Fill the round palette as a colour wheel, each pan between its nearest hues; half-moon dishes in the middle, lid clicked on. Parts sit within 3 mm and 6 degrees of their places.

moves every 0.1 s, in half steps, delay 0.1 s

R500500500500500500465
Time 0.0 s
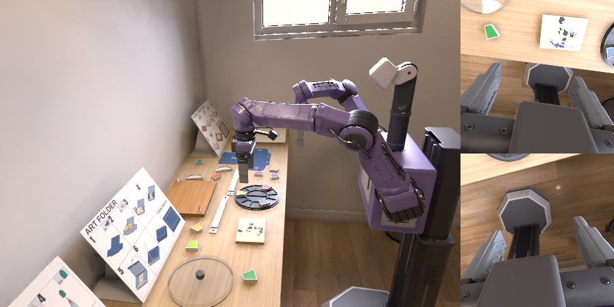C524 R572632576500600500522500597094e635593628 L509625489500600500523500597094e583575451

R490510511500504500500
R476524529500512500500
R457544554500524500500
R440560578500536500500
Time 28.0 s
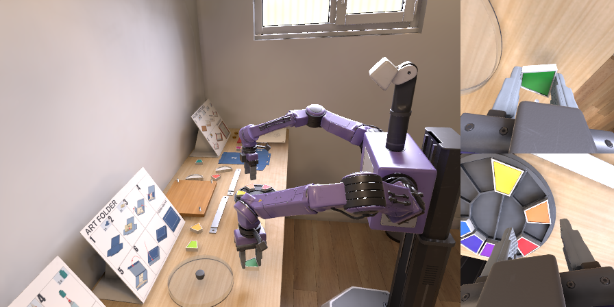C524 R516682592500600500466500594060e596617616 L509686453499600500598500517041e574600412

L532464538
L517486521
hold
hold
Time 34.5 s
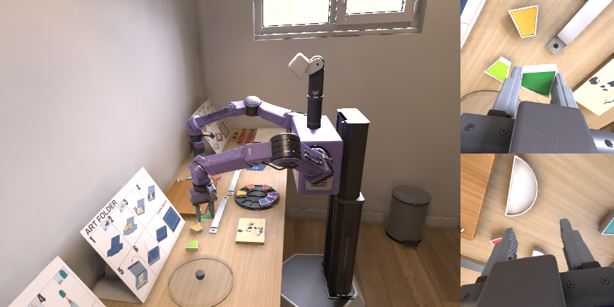C524 R449682638500600500452500588060e524617674 L467680506500600501595500532041e538595470

hold
hold
L504500503500502500500
L517498521500516500500
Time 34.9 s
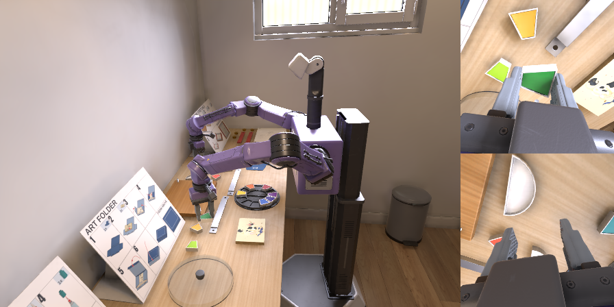C524 R449682639500600500452500588060e524617674 L467679507500600500595500532041e537595471

L534498544500536500500
L554498567500564500500
L565498580500586500500
L566496582500600500500e498512492
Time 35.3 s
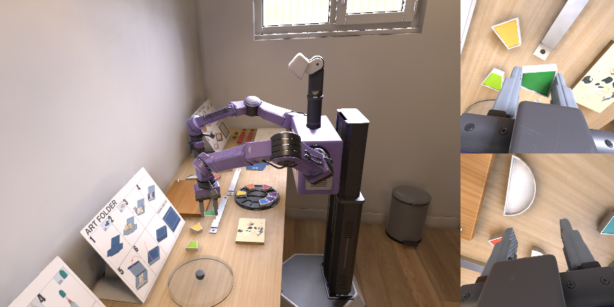C524 R449682639500600500452500588060e524617674 L472679513500600500599500512041e538594471

L561496577500604500500e494516492
L557498573502604499500e488518494
L555500569502604499500e485514501
L554498567502604499500e482512504
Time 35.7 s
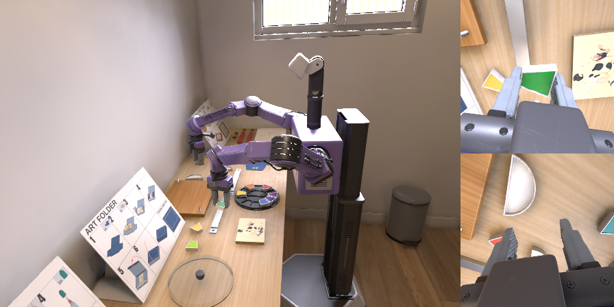C524 R449682639500600500452500588060e524617674 L485679530500600500582500442041e537597470

L554498567500606500500e478510510
L554498567500606500500e476510514
L554500567500604500500e471510518
L555504569502604499500e467510524
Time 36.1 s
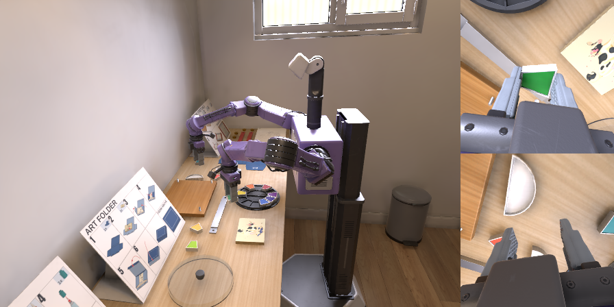C524 R449682639500600500452500588060e524617674 L494678540500600499535500406041e534598471

L557510573502604499500e462512532
L560528574502602499500e455516539
L556544571502596499500e447524547
L543554553502578499500e452532539
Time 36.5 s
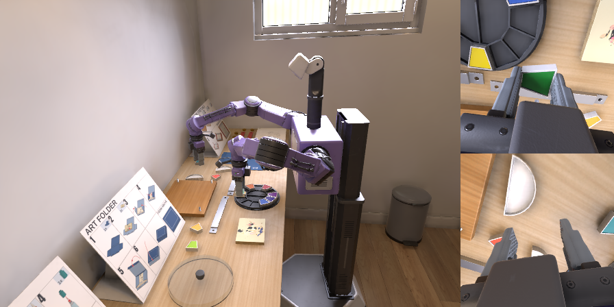C524 R449682639500600500452500588060e524617674 L505681555500600499463499407041e524601479

L524554531502554499500
L511538513502528499500
L504518503
hold
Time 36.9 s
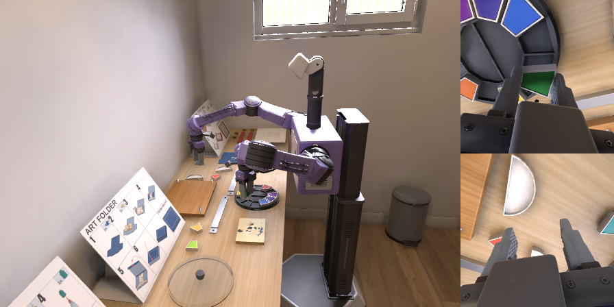C524 R449682639500600500452500588060e524617674 L510690561500600500436500423041e519605483

hold
hold
L499518498499500503500
L498536496
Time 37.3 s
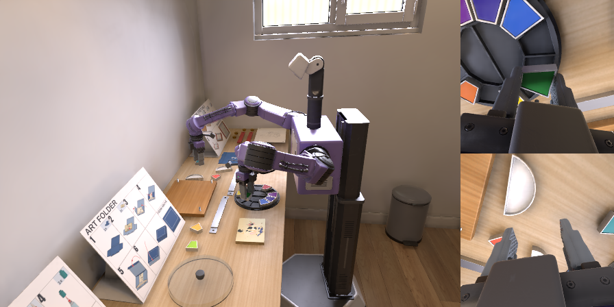C524 R449682639500600500452500588060e524617674 L510690561500600500435500424041e519605483

L499544498
L500536500
L500520500
hold
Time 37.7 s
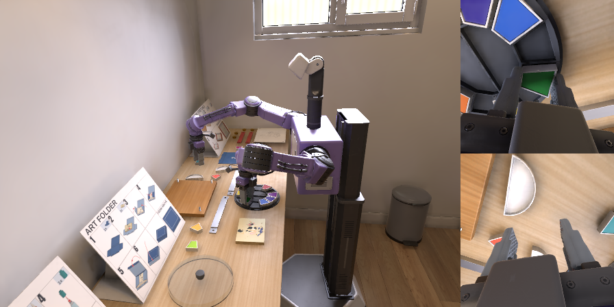C524 R449682639500600500452500588060e524617674 L510697561499600500435500424041e517608484

hold
hold
L500500500500500500518
hold
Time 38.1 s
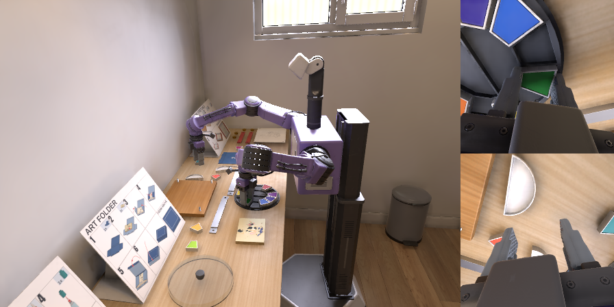C524 R449682639500600500452500588060e524617674 L510698561499600500435499424046e517608484

hold
hold
L499484498
L496458497
L481430484500488500500e529476473
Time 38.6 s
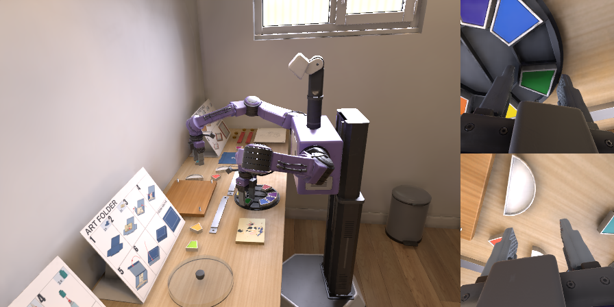C524 R449682639500600500452500588060e524617674 L509695560499600500435499424059e518607484

L457410465500468500500
L427418440500444500500
L401448419500428500500
L386478406499416498500
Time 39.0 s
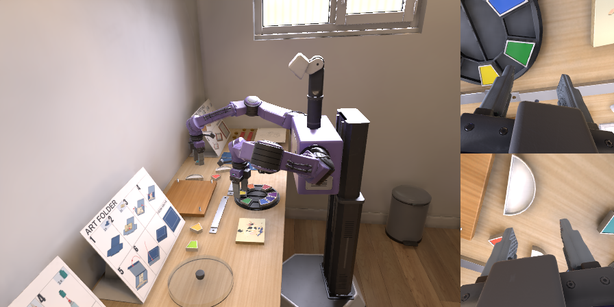C524 R449682639500600500452500588060e524617674 L498681551499600500460500408059e526603475

L379496400499408498500e519510471
L378500399499404498500e509510482
L378502399498404501500e501510493
L379508400498410501500
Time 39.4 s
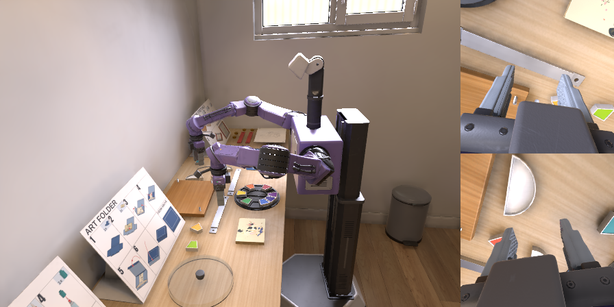C524 R449682639500600500452500588060e524617674 L479680535501600501510500401059e529604471

L383520403498418501500
L401534419498434501500
L430546442498454501500
L462544467498472501500
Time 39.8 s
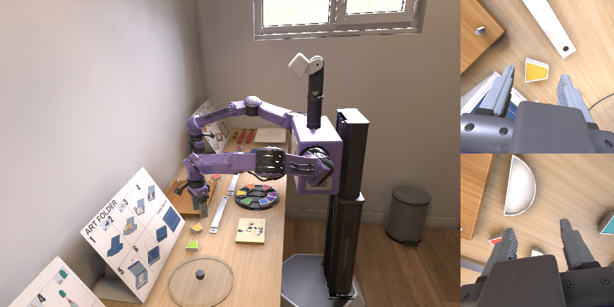C524 R449682639500600500452500588060e524617674 L459684519501600501555500417059e526606473

L484528485
hold
L500502500499500503500
hold
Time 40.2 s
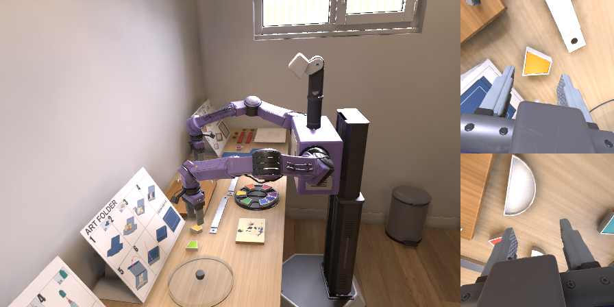C524 R449682639500600500452500588060e524617674 L456688517501600500562500422059e524608474

hold
hold
L501524502
L501548502
L501560502
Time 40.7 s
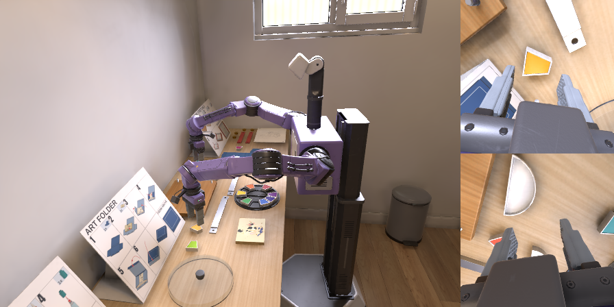C524 R449682639500600500452500588060e524617674 L456691517500600500562500422059e523609474

L500552500e488524499
L500530500
L502514499
hold
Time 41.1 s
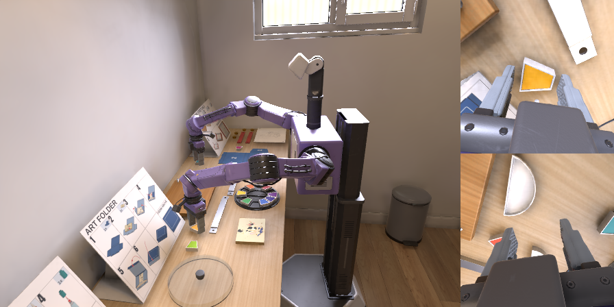C524 R449682639500600500452500588060e524617674 L456699517500600500562500421059e521612475

hold
hold
L500498500500500500460
L500498500500500500460
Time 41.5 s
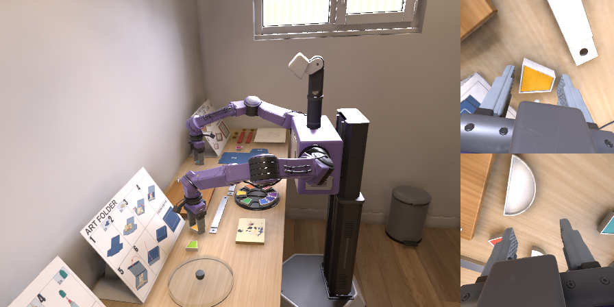C524 R449682639500600500452500588060e524617674 L456699517500600500562500421042e521613474

L500498500500500500460
L500500500500500500490
L500496500500500500490
L501472502500500500490
L502440504
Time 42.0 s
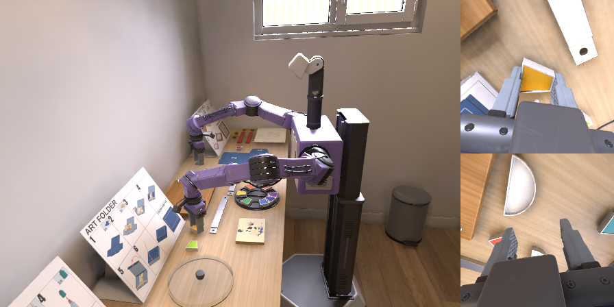C524 R449682639500600500452500588060e524617674 L456699517500600500562500421041e521613474

L511404515500498500500
L525386534500496500500
L550402567500494500500e523448511
L573434596499492498500e515452522
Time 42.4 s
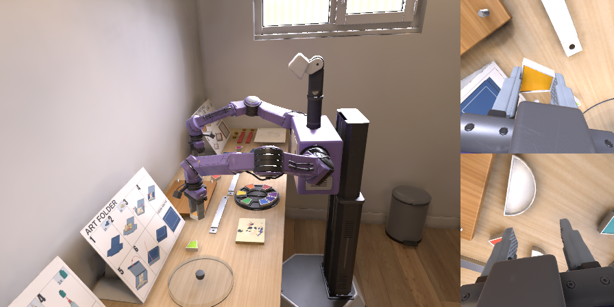C524 R449682639500600500452500588060e524617674 L460680522499600500564501423041e526603475

L586468614499492498500e505456533
L592488622499490498500e499456545
L593498624499490498500
L593502626502490499500
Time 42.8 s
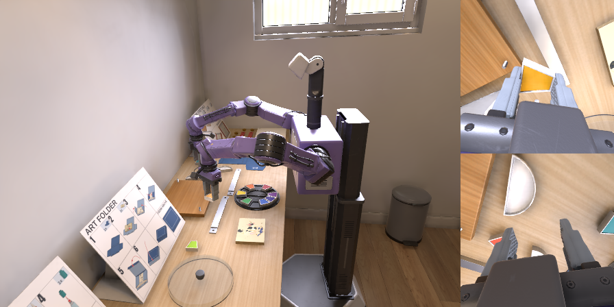C524 R449682639500600500452500588060e524617674 L476676544500600499568500427041e527595482

L593500626502490499500
L593502626502490499500
L594504623502490499500e491468588
L592512622502492499500e489476594
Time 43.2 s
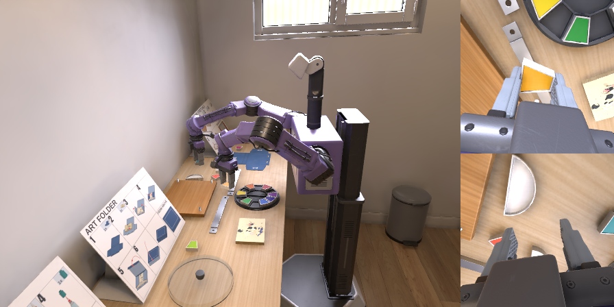C524 R449682639500600500452500588060e524617674 L491676564500600499572500431041e526589493

L586534614502492499500e486488600
L577560601501494497500e483502603
L553572570502496499500e480514583
L530566539502498499500
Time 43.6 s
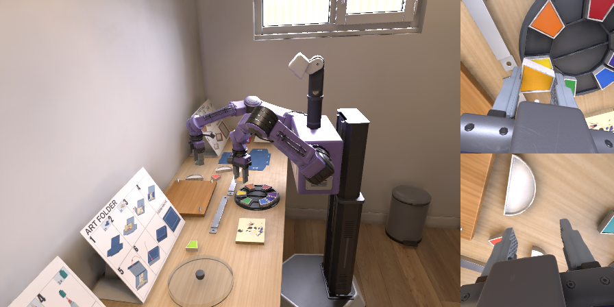C524 R449682639500600500452500588060e524617674 L506683584500600499575499434041e524586511

L511544513
hold
hold
hold
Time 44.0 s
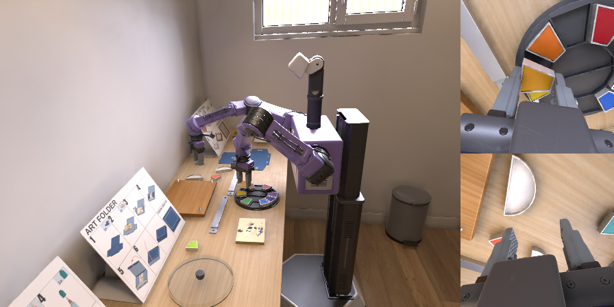C524 R449682639500600500452500588060e524617674 L508690586500600500576500435041e521588518

hold
L501518502
L498536501
L500544500
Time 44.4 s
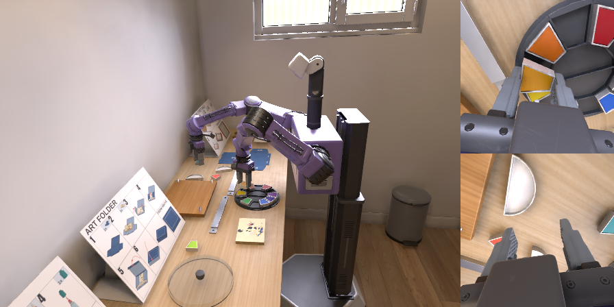C524 R449682639500600500452500588060e524617674 L508692587500600500576500435041e521588519

L500534500
L500520500
hold
hold
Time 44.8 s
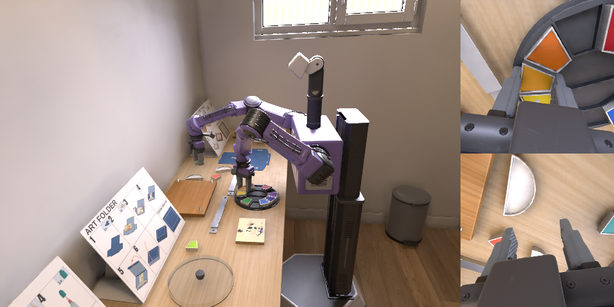C524 R449682639500600500452500588060e524617674 L508698587500600500576500435041e519591522

hold
L500500500500500500518
hold
hold
hold
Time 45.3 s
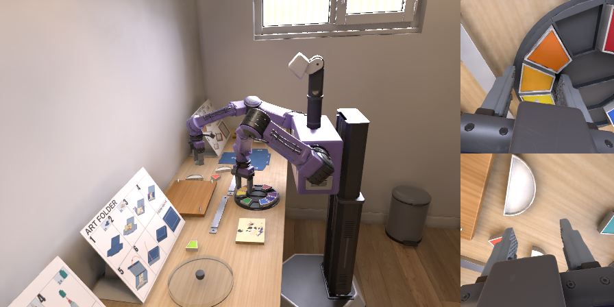C524 R449682639500600500452500588060e524617674 L508698587500600500576500435059e519591522

L502496499
L502472499
L497442495500494500500
L484410472500478500500
L468400442500460500500e543458424
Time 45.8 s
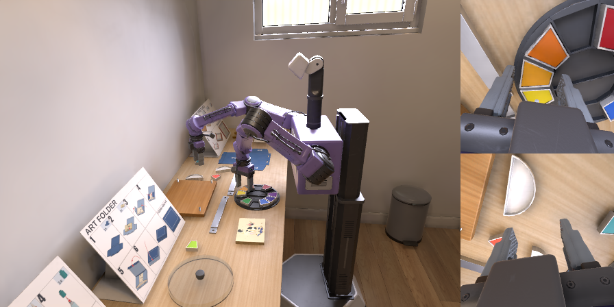C524 R449682639500600500452500588060e524617674 L508693587500600500576500435059e521589520

L449422407500442500500e544466410
L435456383500430500500e539480410
L427484366499420498500
L424496364499414498500
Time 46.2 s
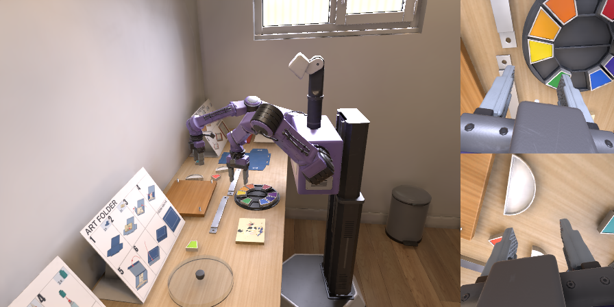C524 R449682639500600500452500588060e524617674 L498679569500600501595500468059e530582501

L423500362499406498500
L423500362498402501500
L422500360498400501500e523498465
L425502361497400499500e515502471
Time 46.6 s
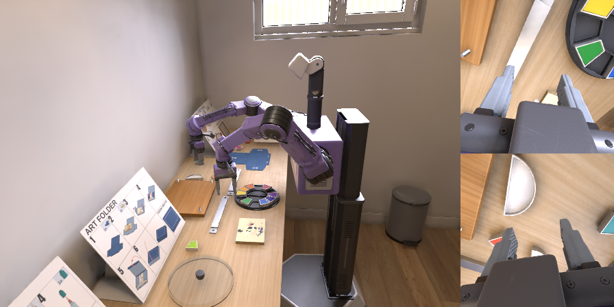C524 R449682639500600500452500588060e524617674 L486678547500600501598499519059e534581493

L422502360497402499500e508506479
L422502360498404501500e500508487
L422502360498408501500e490512489
L425504361498414501500e480520490
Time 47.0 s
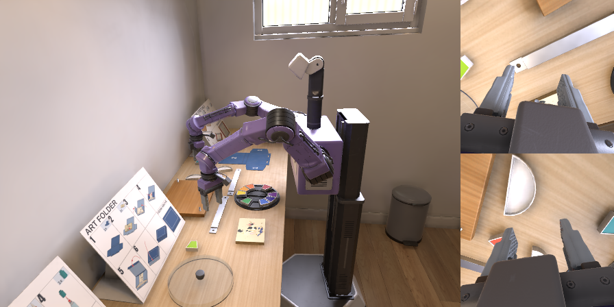C524 R449682639500600500452500588060e524617674 L472679522501600501569499572059e536582488

L426518365498424501500e468530489
L431534374498434501500e459542489
L448550405498450501500e459542493
L470554441498466501500e466536499
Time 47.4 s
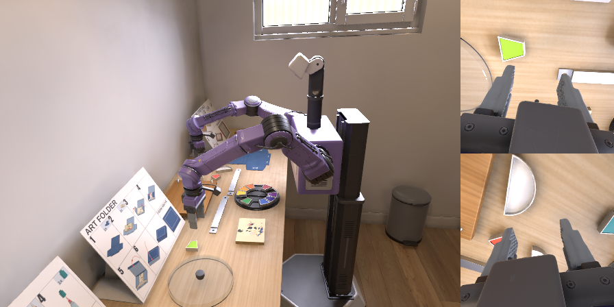C524 R449682639500600500452500588060e524617674 L458681498500600501526499596059e532587486

L487538473496482502500e479520501
L496518491
L499504498498498501500
hold
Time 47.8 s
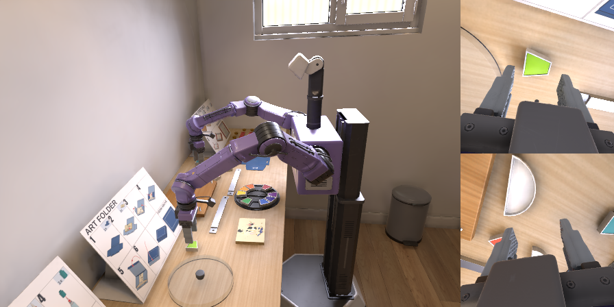C524 R449682639500600500452500588060e524617674 L454688491500600500511500599059e527592486

hold
L500524500
L500548500
L500560500500502500500
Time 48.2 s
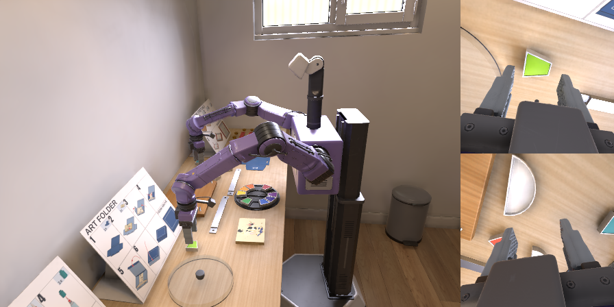C524 R449682639500600500452500588060e524617674 L454690491500600500511500599059e527592486

L500552500
L500530500
L502512499
hold
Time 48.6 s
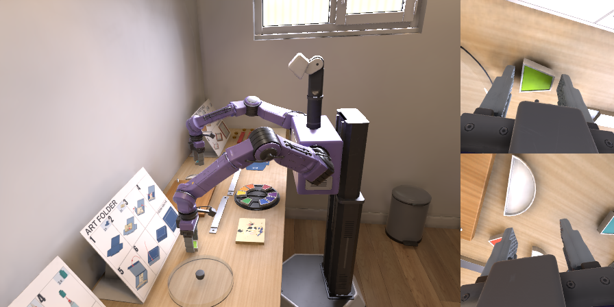C524 R449682639500600500452500588060e524617674 L454699491500600500512500599059e523596486

hold
hold
L500500500500500500460
L500500500500500500460
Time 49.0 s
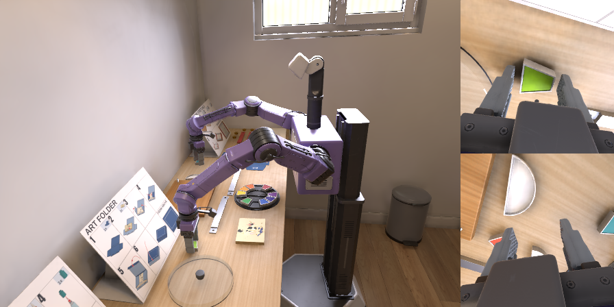C524 R449682639500600500452500588060e524617674 L454699491500600500512500599059e523596486

L500500500500500500460
L500498500500500500490
L500494500500500500490
L500468500500500500490
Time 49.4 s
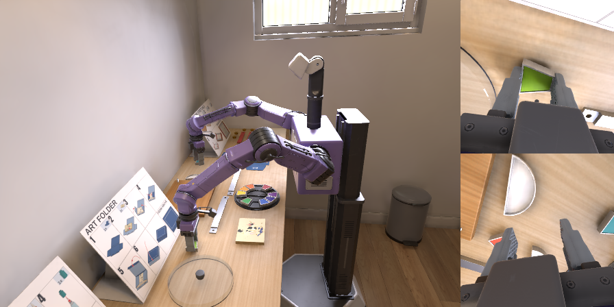C524 R449682639500600500452500588060e524617674 L454699491500600500512500599041e523596486

L502438504500502500500
L512400521500512500500
L528384544500524500500
L551402578500536500500e561440506
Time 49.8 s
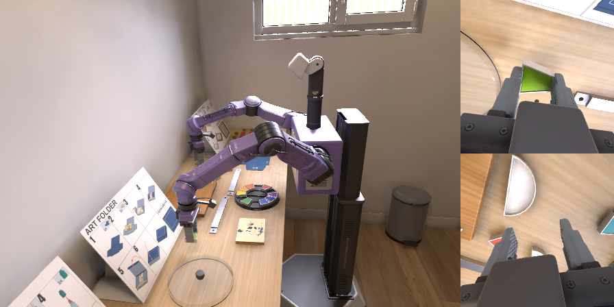C524 R449682639500600500452500588060e524617674 L455687493500600500516500599041e527592486

L571438608499544498500e554448512
L583474627499550498500e544458517
L587492636499552498500e534466524
L588498638501556497500
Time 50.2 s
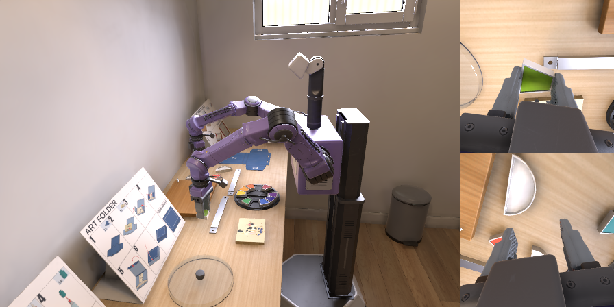C524 R449682639500600500452500588060e524617674 L468676512499600499543501591041e537581488

L590500637502558499500
L590500637502558499500
L590502637502556499500
L590504637501554497500
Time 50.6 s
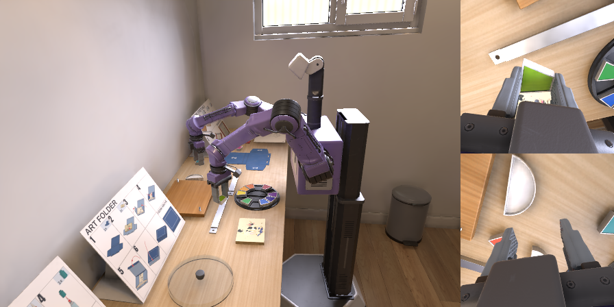C524 R449682639500600500452500588060e524617674 L484676537499600499571501570041e541576494

L589510635501552497500e487492553
L584532629502546499500e474500561
L575556615502540499500
L551570580502530499500
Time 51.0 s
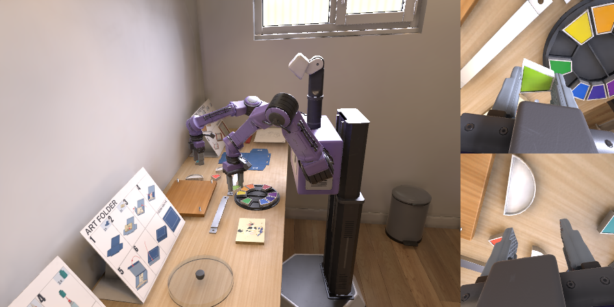C524 R449682639500600500452500588060e524617674 L499679561500600499590501545041e540574505

L531570545502520499500
L513548518502512499500
hold
hold
